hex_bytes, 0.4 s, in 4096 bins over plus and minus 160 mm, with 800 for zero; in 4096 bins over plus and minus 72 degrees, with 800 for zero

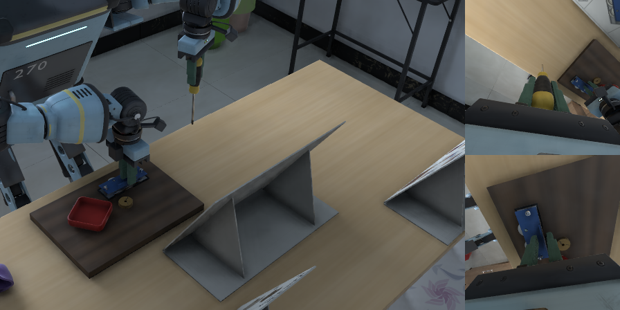R -172 1055 1194, -1 100 -1, 70 0 -71, 18. L -24 872 1383, 0 100 -1, -40 -1 -92, 29. Base. Camera 1895, 5 63 78, 100 -8 0

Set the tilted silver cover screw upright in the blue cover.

78E7D06CF7477F1674D5E800800800800800800FFF800800800
